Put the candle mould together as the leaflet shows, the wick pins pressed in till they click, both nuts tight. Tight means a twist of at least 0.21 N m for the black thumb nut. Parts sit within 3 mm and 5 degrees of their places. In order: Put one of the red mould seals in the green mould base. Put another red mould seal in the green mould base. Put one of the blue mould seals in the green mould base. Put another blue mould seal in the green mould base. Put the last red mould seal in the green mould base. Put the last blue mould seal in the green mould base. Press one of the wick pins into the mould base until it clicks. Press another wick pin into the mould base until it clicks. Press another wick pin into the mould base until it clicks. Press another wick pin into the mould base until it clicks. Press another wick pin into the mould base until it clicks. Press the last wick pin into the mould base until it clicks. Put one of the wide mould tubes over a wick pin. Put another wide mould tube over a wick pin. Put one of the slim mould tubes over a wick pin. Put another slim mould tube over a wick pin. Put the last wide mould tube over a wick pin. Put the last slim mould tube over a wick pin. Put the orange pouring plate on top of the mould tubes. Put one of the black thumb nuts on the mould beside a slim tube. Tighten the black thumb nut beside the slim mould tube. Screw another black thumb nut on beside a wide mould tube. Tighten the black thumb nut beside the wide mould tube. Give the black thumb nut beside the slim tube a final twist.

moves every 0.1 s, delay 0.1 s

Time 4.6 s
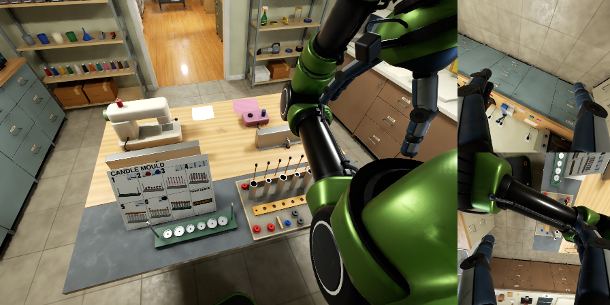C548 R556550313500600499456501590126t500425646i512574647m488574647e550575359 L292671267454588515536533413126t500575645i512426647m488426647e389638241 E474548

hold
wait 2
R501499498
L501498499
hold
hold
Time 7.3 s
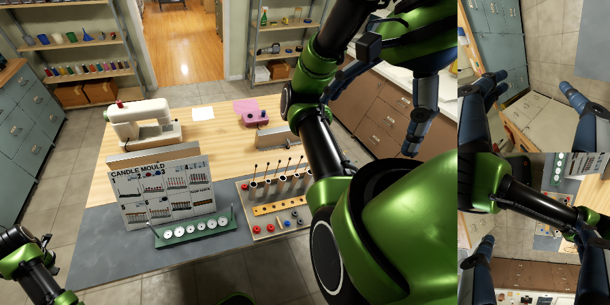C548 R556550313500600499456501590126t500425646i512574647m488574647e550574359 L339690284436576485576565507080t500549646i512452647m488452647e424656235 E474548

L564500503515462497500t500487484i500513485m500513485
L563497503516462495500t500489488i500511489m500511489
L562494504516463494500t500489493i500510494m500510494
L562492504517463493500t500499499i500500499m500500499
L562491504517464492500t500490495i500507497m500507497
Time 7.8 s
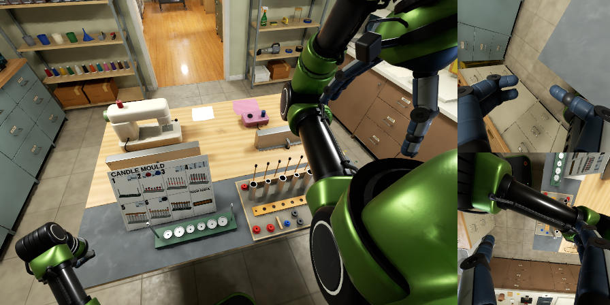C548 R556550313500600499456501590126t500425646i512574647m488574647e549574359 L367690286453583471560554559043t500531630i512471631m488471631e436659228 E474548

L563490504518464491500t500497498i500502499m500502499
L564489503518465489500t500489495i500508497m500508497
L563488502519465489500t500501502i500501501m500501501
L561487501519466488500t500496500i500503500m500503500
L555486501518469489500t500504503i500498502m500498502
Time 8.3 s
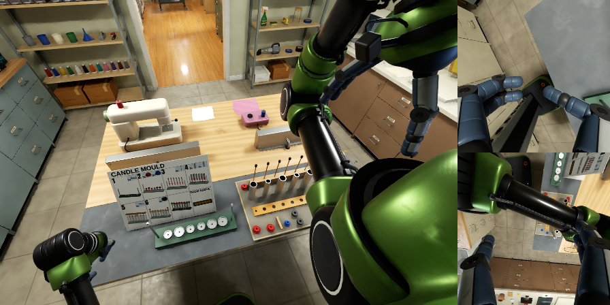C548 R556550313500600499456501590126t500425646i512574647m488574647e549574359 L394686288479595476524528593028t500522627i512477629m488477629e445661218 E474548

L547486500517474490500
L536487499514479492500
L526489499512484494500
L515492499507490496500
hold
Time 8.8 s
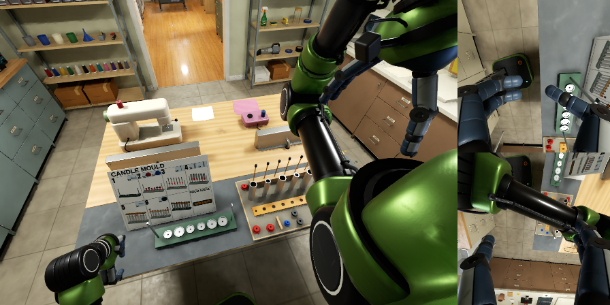C548 R555550313500600499456501590126t500425646i512574647m488574647e549574359 L414680289498600495489505599033t500526630i512476631m488476631e452660204 E474548

L502499499501499499500
hold
hold
hold
hold
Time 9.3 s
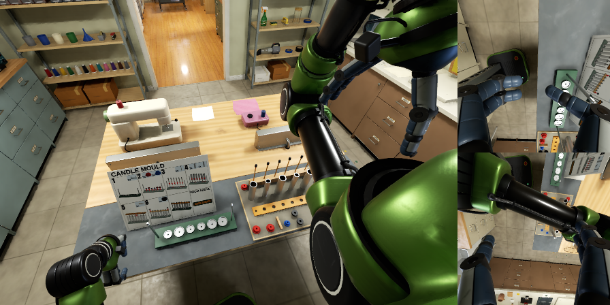C548 R555550313500600499456501590126t500425646i512574647m488574647e549574359 L416679289500600498486502599033t500526630i512476631m488476631e453659202 E474548

hold
L500499497
hold
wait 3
B500496499
B499490497
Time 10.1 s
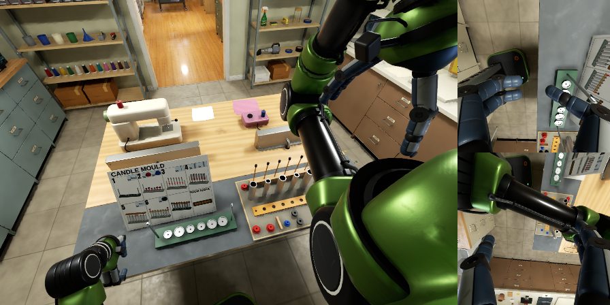C548 R555550313500600499456501590126t500425646i512574647m488574647e549574359 L416679289500600498486502599033t500526630i512476631m488476631e453659202 E474548

B498482496
B497475494
L504499500 B496468492
B495461490
B494455488
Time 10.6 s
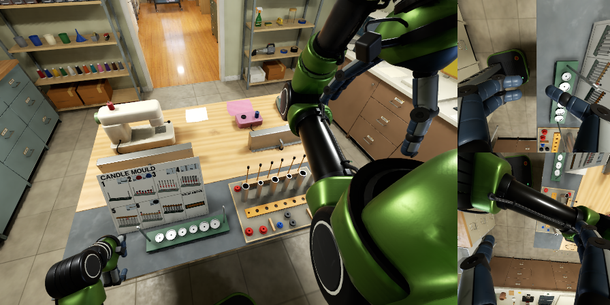C548 R556550313501600500456501590126t500425646i512574647m488574647e551574359 L416679289500600498486502599033t500526630i512476631m488476631e454659202 E474548

B493450487
B493446486
B493442485
B492438484
B491436484
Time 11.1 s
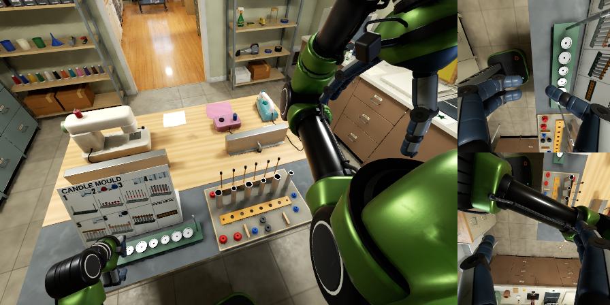C548 R556550313500600499456501590126t500425646i512574647m488574647e550574359 L416679289500600498486502599033t500526630i512476631m488476631e454659202 E474548

B491434483
B492434483
B492434483
B492435483
B492437484
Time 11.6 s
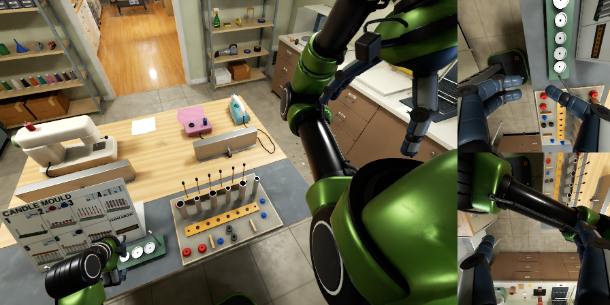C548 R555550313500600499456501590126t500425646i512574647m488574647e549574359 L416679289500600498486502599033t500526630i512476631m488476631e453659202 E474548

B492440485
B492443485
B493448486
B494453488
B495459490
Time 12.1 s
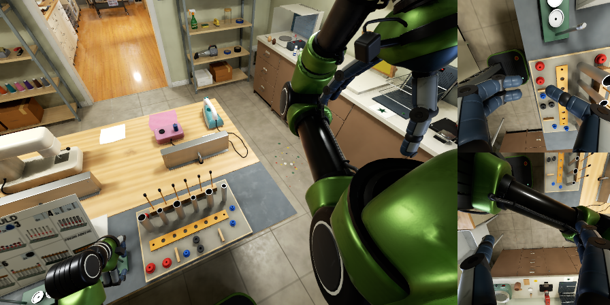C548 R555550313500600499456501590126t500425646i512574647m488574647e548574359 L415679289500600498486502599033t500526630i512476631m488476631e452659201 E474548

B496464491
B497471492
B497479494
B498487497
B499493499
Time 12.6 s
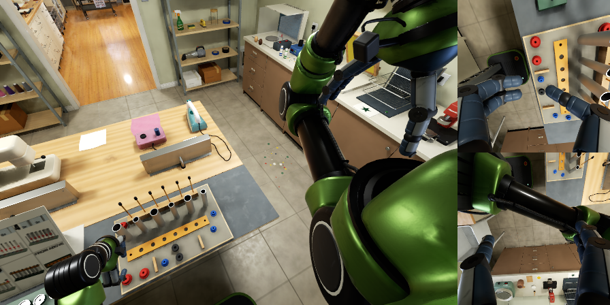C548 R555550313500600499456501590126t500425646i512574647m488574647e547574358 L415679288500600498486502599033t500526630i512476631m488476631e452659201 E474548

hold
hold
hold
hold
hold
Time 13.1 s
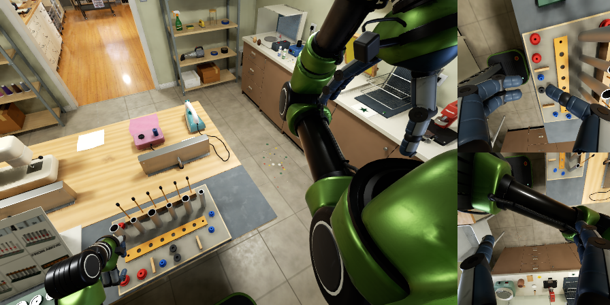C548 R555550313500600499456501590126t500425646i512574647m488574647e549574359 L416680289500600498486502599033t500526630i512476631m488476631e454659202 E474548

hold
hold
hold
hold
E505502
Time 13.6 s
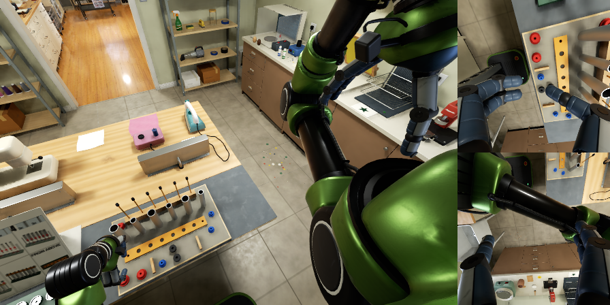C548 R555550313500600499456501590126t500425646i512574647m488574647e549574359 L416679289500600498486502599033t500526630i512476631m488476631e453659202 E474548

E526508
E558517
E590526
E610532
E612532
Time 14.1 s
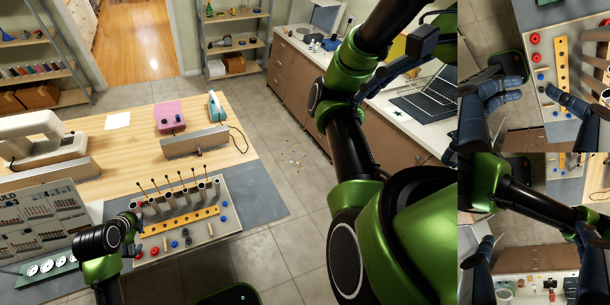C551 R570549302500600499473501596126t500425646i512574647m488574647e572573348 L428678304500600498504502600033t500526630i512476631m488476631e449658212 E484551

E593527
E560517
hold
hold
hold
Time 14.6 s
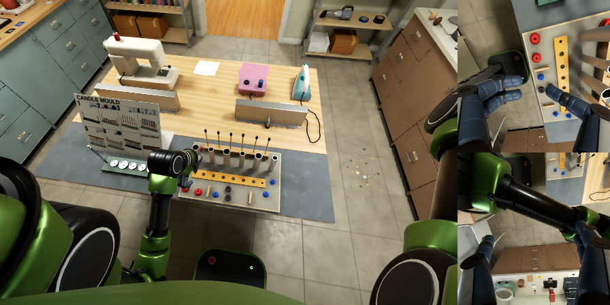C559 R593547268500600499517501599126t500425646i512574647m488574647e615571309 L466676330499600498546502589033t500526630i512476631m488476631e445656238 E510559

hold
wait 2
L497492499
L495485498
L487483497
L480489496
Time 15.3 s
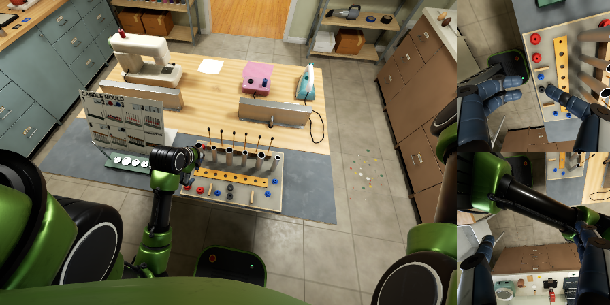C559 R594546267500600499518501598126t500425646i512574647m488574647e616571307 L467674330499600499547502588033t500526630i512476631m488476631e446656239 E510559

L477501497
L480514498
L490527501
L501536504
L511544506
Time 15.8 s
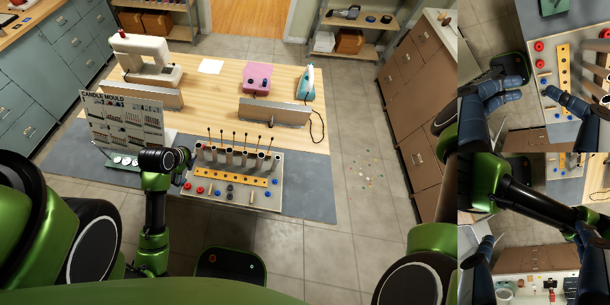C559 R594546267500600499518501598126t500425646i512574647m488574647e616571307 L460675330499600498547502588033t500526630i512476631m488476631e447655237 E510559

L516550507
L515557506
L512561504
L507560502
L504555500
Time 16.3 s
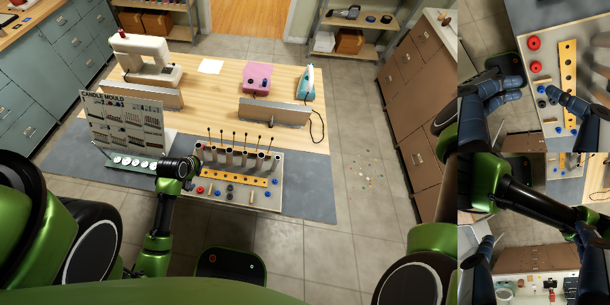C559 R594546267500600499518501598126t500425646i512574647m488574647e616571307 L465697333499600498547503588033t500526630i512476631m488476631e445655234 E510559

L501544499
L500534499
L499520499
hold
hold
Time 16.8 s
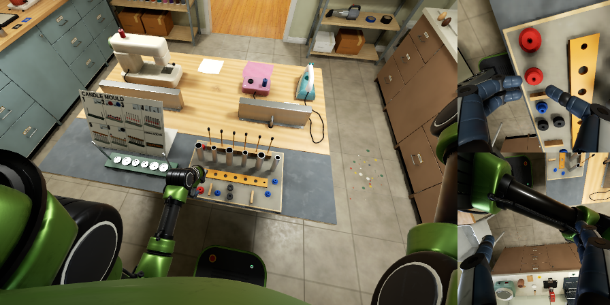C559 R594546267500600499518501598126t500425646i512574647m488574647e616571307 L466716333499600498548502588033t500526630i512476631m488476631e445655233 E510559

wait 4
L500500500
hold
hold
hold
L501506499t500504500i500496500m500496500
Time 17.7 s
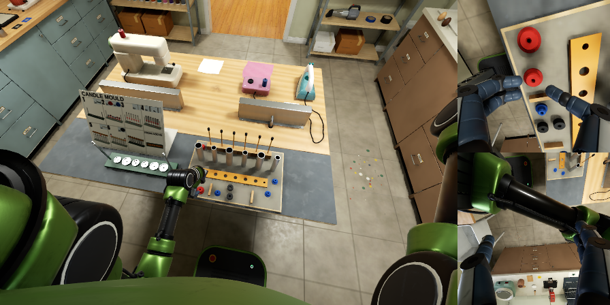C559 R594546267500600499518501598126t500425646i512574647m488574647e616571307 L466716333499600498547502588033t500526630i512476631m488476631e445655233 E510559

L502513498t500506500i500494500m500494500
L502519498500499500500
L501521498
L500519499
L500515499
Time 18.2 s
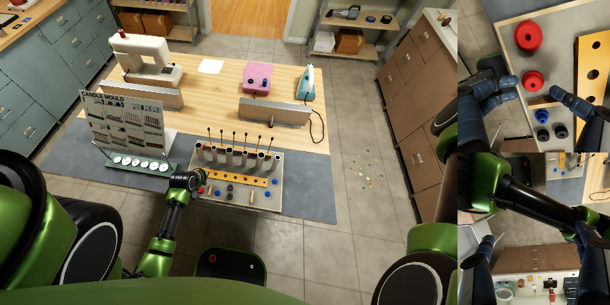C559 R594546267500600499518501598126t500425646i512574647m488574647e616571307 L467722333499600498547502588044t500531630i512470631m488470631e445655234 E510559

L499511499
L499507500
L499505499
hold
hold
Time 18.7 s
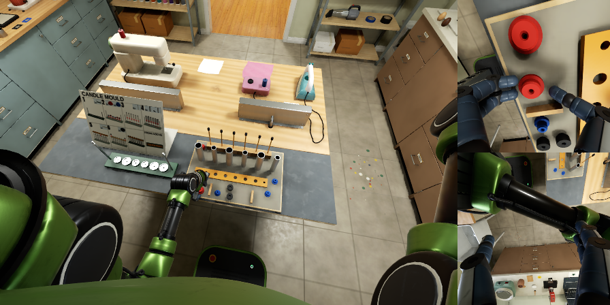C559 R594547267500600499518501598126t500425646i512574647m488574647e616571308 L467726334499600499547501588044t500530628i512470631m488470631e445655235 E510559

Lt500502502
L498504498499500500500
Lt500503502
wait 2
L498498498t500504503
L498493498
L498493499
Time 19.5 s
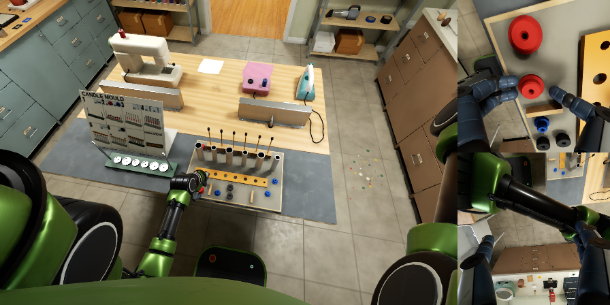C559 R594547267500600499518501598126t500425646i512574647m488574647e616571308 L467726334500600499547501588044t500531629i512470631m488470631e445655234 E510559

Lt500496500i500504500m500504500
Lt500490499i500505500m500505500
L499500499t500496499i500505500m500505500
L499501499t500496499i500505500m500505500
L499502499t500494499i500505500m500505500
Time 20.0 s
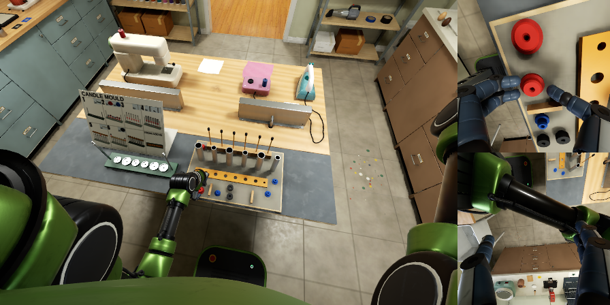C559 R594546267500600499518501598126t500425646i512574647m488574647e616571307 L467724333499600499547502588036t500527630i512474631m488474631e445655234 E510559

Lt500494499i500505500m500505500
Lt500495500i500505500m500505500
Lt500495500i500505500m500505500
Lt500495500i500505500m500505500
Lt500499500i500499500m500505500
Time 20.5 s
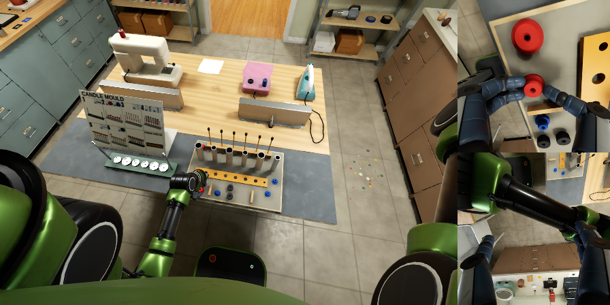C559 R594546267500600499518501598126t500425646i512574647m488574647e616571307 L467725333499600498547502588023t500521630i512480631m488481630e445655234 E510559

Lt500498498i500501499m500501499
Lt500496497i500503498m500502498
Lt500494497i500505498m500503498
hold
L499498499m500504499
L498492500
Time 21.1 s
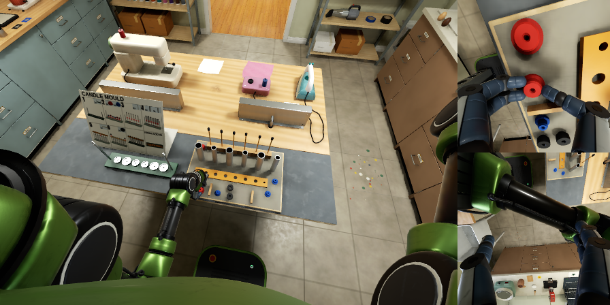C559 R594546267500600499518501598126t500425646i512574647m488574647e616571307 L467725333499600498547502588021t500519629i512481630m488481630e445655234 E510559

L495485501
L489475502500501500500
L482467504500502500500
L473459506500503500500
L466454509500504500500
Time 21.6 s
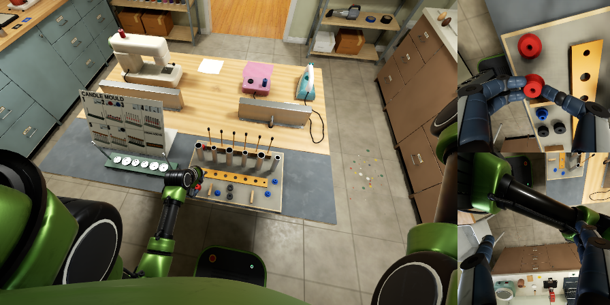C559 R594546267500600499518501598126t500425646i512574647m488574647e616571307 L463716334499600499548502588020t500519629i512481630m488482630e446655233 E510559

L457450512500505500500
L451448515500506500500
L445450518500506500500
L442453522500506500500
L442458524499505501500
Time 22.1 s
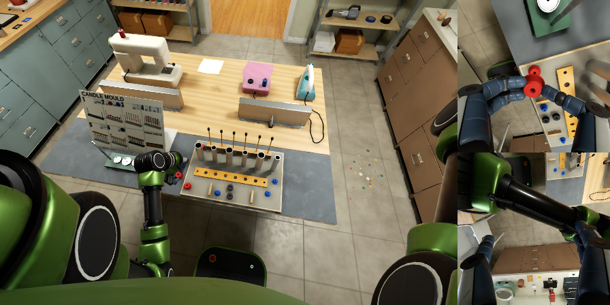C559 R594546267500600499518501598126t500425646i512574647m488574647e616571307 L444695340500600499554501584020t500519629i512481630m488482630e450656241 E510559

L444463525499505501500
L450472526499504501500
L458482526500503500500
L469495526500502500500
L480507525500502500500
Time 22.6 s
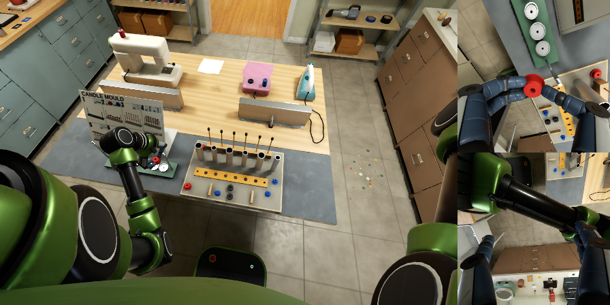C559 R594546266500600499518501598126t500425646i512574647m488574647e616571307 L423683351500600499560501580020t500519629i512481630m488482630e445657262 E510559

L488522523
L493534520500502501500
L496547515
L498554510
L499554505
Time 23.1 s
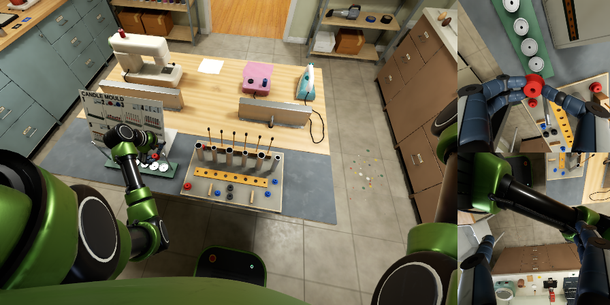C559 R594546266500600499518501598126t500425646i512574647m488574647e616571307 L418695361499600498562502579020t500519629i512481630m488482630e442656270 E510559

L499550503
L499541500
L500531500
L500518499t500496498m500505497
L500508499
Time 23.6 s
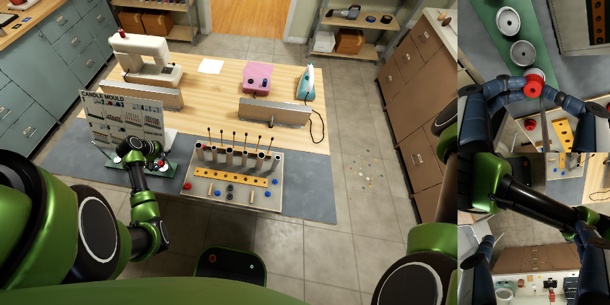C559 R594546266500600499518501598126t500425646i512574647m488574647e617571307 L418714362499600498562502579020t500519629i512481630m488482630e442656269 E510559

hold
hold
hold
L501500498500500498500
L503502497500500496500
L503506497
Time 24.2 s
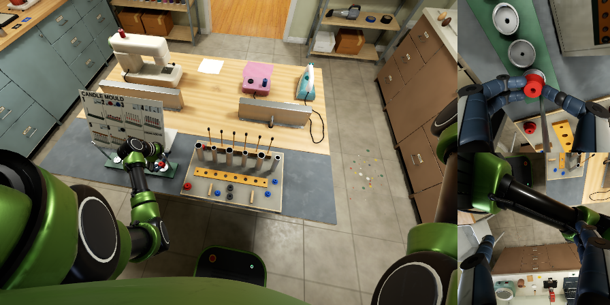C559 R594546266500600499518501598126t500425646i512574647m488574647e616571307 L418715362499600499562502579020t500519629i512482630m488482630e442656269 E510559

L502510498
L501512499
L500513499
L499511499
L499509499
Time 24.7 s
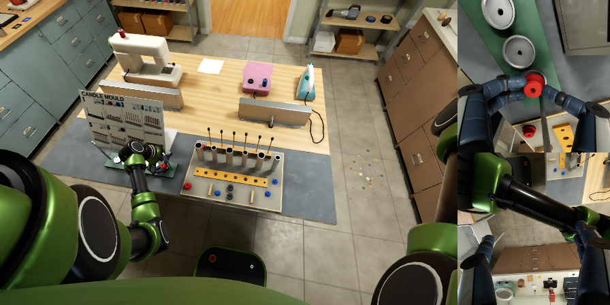C559 R594546266500600499518501598126t500425646i512574647m488574647e616571307 L419720361502600498562500579020t500519629i512482630m488482630e442656269 E510559

L499506499
L500504499
hold
L500502499
hold
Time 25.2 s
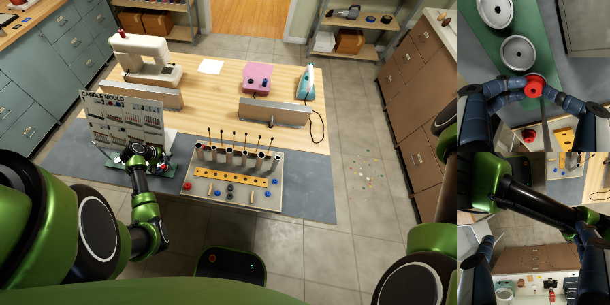C559 R594546266500600499518501598126t500425646i512574647m488574647e616571307 L419722362502600499561500579020t500519629i512482630m488482630e442656270 E510559

hold
Lt500498499i500502499m500502499
L500501499t500500501i500501500m500501500
Lt500502500i500499500m500499500
Lt500503500i500497500m500497500
L500496499t500505500i500496500m500496500
L500489499i500496500m500496500
L500477499t500504501i500497501
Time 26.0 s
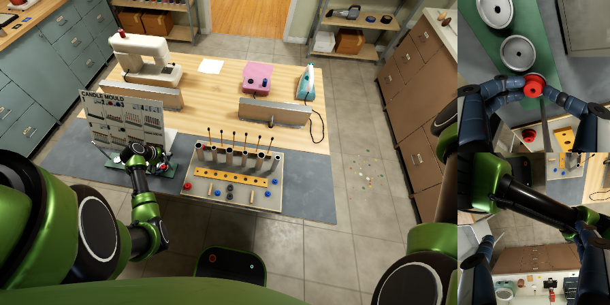C559 R594546266500600499518501598126t500425646i512574647m488574647e616571307 L419721362502600499562500579026t500522628i512479629m488479630e442656270 E510559

L500465499i500498501m500498501
L500453500m500498501
L501443501
L504438504t500501500i500499500
L506436507500500500500
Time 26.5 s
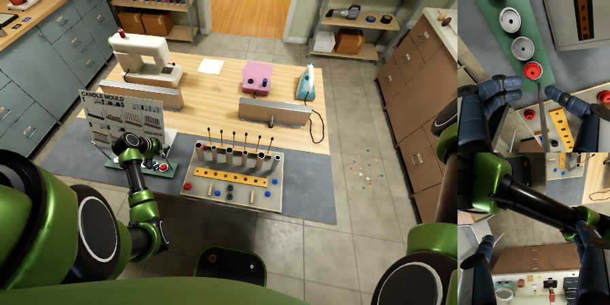C559 R594546266500600499518501598126t500425646i512574647m488574647e616571307 L420704362502600499562500579031t500525629i512476630m488476631e442656269 E510559

L509443512
L511453515
L515471520500500501500
L518486524
L523503529
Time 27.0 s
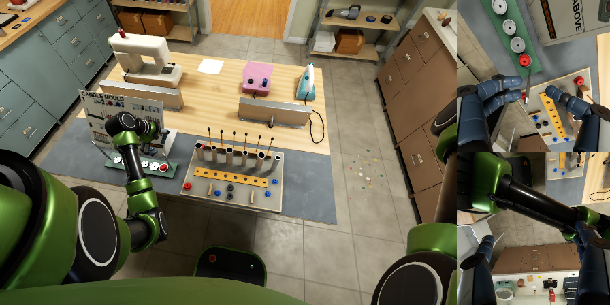C559 R594546266500600499518501598126t500425646i512574647m488574647e616571307 L424684367501600499562500579033t500525629i512476630m488476631e440654276 E510559

L528514534500500501500
L534522538
L539526540
L545529537
L550531532501500501500
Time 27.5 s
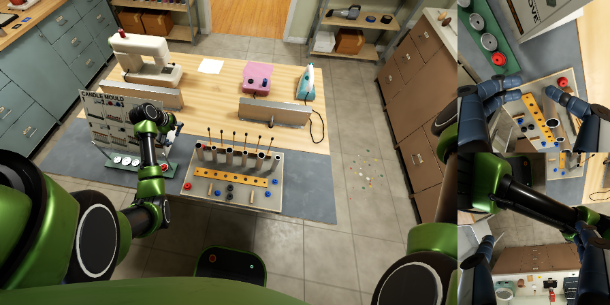C559 R594546266500600499518501598126t500425646i512574647m488574647e616571307 L438691384500600498562502579033t500525629i512476630m488476631e442652286 E510559

L553534524
L553537518
L546538512
L538539507
L525535504
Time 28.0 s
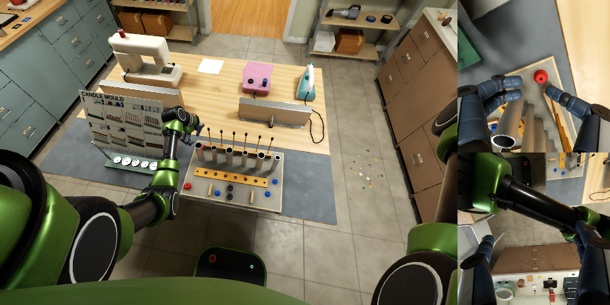C559 R594546266500600499518501598126t500425646i512574647m488574647e616571307 L459706393499600498562502579033t500526629i512476630m488476631e448649293 E510559

L514530502
L505519500
hold
hold
hold
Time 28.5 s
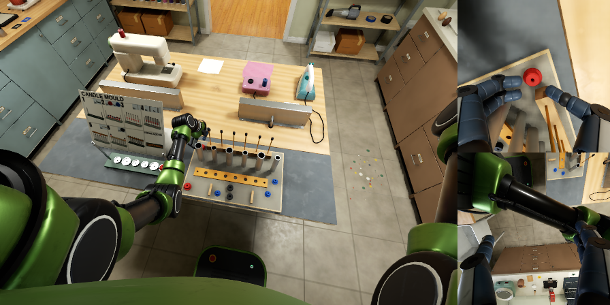C559 R594546266500600499518501598126t500425646i512574647m488574647e616571306 L464716394499600499562502579033t500526629i512476630m488476631e450648295 E510559

hold
hold
L500500499497500497500m500501500
L501502498495500494500t500497499i500502499m500503499
L501506498t500499500i500501500m500501500
L500511498t500498499i500502499m500502499
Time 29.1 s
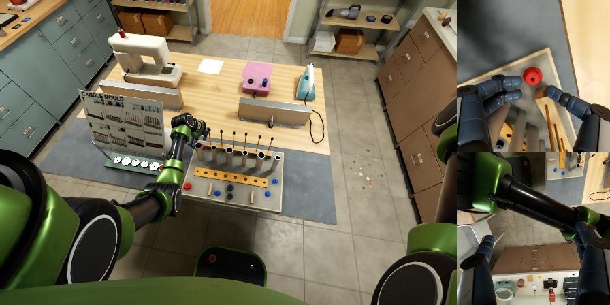C559 R594546266500600499518501598126t500425646i512574647m488574647e616571307 L464716394501600497562502579033t500525629i512476630m488476631e450647296 E510559

L500516498t500499501i500502501m500501501
L499519498t500499500i500501500m500501500
L499517498t500497499i500502499m500503499
L499513499t500499500i500501500m500501500
L500507500t500498500i500502500m500502500
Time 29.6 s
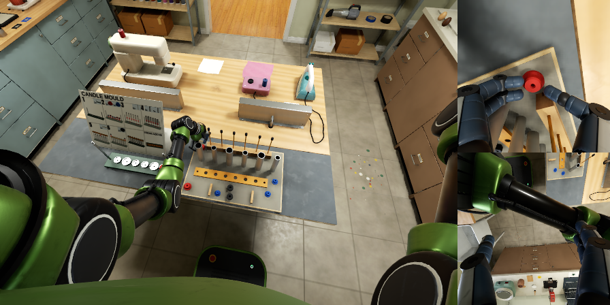C559 R594546266500600499518501598126t500425646i512574647m488574647e616571307 L465723393504600494562502579027t500523629i512478630m488479630e449646298 E510559

L500503500500500499500t500497501i500504501m500504501
Lt500496501
L499500499t500496501i500504501m500505500
Lt500500501i500500501m500501500
Lt500498499i500501500m500502499
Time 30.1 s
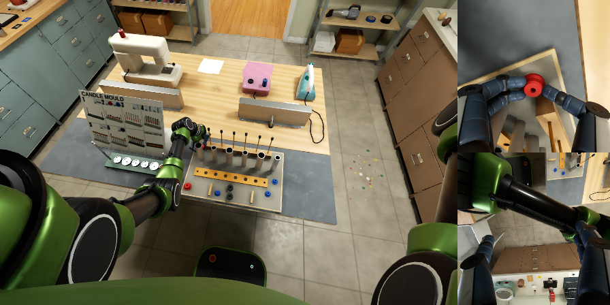C559 R594546266500600499518501598126t500425646i512574647m488574647e616571307 L465725394505600494562502579022t500520630i512481630m488482631e449646299 E510559

Lt500496497i500502499m500503498
Lt500494496i500504498m500505497
L499497498
L497490497
L492481495
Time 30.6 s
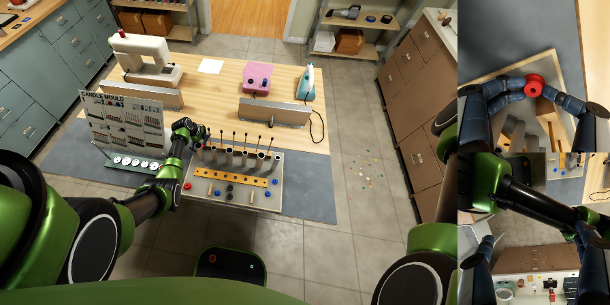C559 R594546266500600499518501598126t500425646i512574647m488574647e616571307 L465724394505600494562502579021t500519629i512481630m488482631e449646299 E510559

L484473492
L474469486501501500500
L464468482504503500500
L456471477507507501500
L451475474510510502500
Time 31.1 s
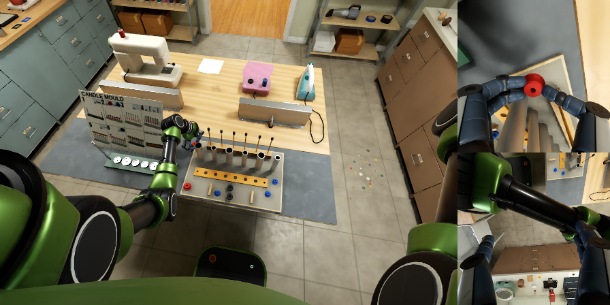C559 R594546266500600499518501598126t500425646i512574647m488574647e616571306 L455713389505600497563499578021t500519629i512481630m488482631e447649292 E510559

L448480472508512502500
L446485471502513502500
L444488471496513501500
L443491471492511501500
L443496470491508500500
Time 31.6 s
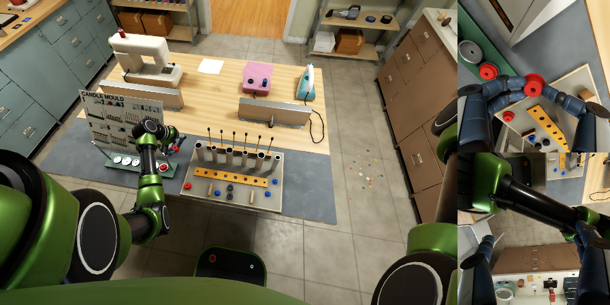C559 R594546266500600499518501598126t500425646i512574647m488574647e616571307 L433706378503600502576497565021t500519629i512481630m488482631e442653282 E510559

L445502470493505500500
L450510472495503500500
L458518475
L468523481
L477524487
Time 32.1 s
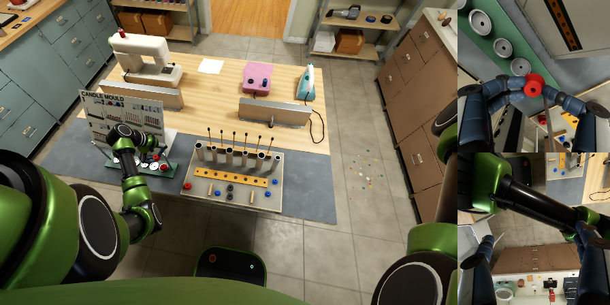C559 R594546266500600499518501598126t500425646i512574647m488574647e617571307 L412709366503600495580501560021t500519629i512481630m488482631e435652281 E510559

L486518492
L493510496
hold
hold
hold
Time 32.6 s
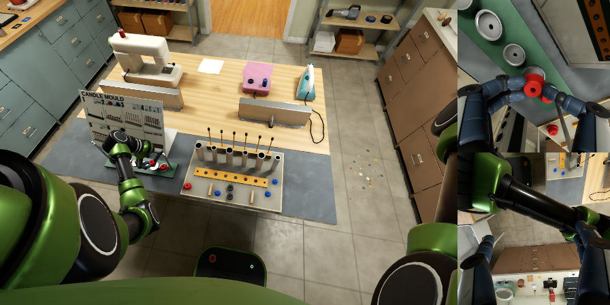C559 R594546266500600499518501598126t500425646i512574647m488574647e616571307 L407715364502600494580502560021t500519629i512481630m488482631e434652281 E510559

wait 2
L500505499
L500511498
L501515498
L500514498
L500511499
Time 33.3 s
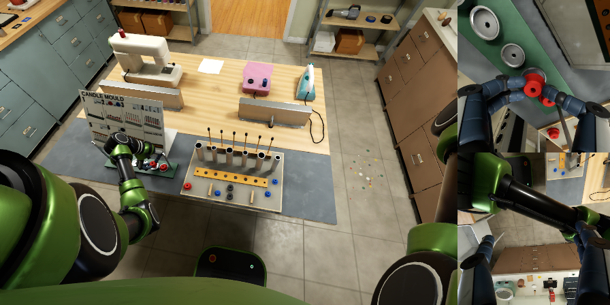C559 R594546266500600499518501598126t500425646i512574647m488574647e617571307 L407718363502600494580502560021t500519629i512481630m488482631e434652281 E510559

L500508499
L500506499
L500504499
L500502499
hold
